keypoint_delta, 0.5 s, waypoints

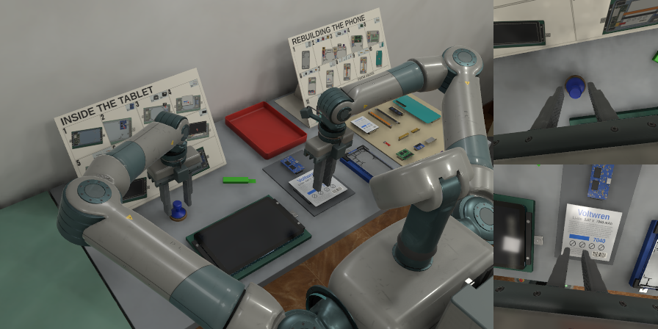R 235 952 1000, 0 100 0, 80 0 60, 24. L -155 983 936, 0 100 0, 81 0 59, 50. Camera 1022, 2 66 75, 100 -3 0

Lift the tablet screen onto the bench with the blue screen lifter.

R500501502501500499501500498 L500500501460500470541500529
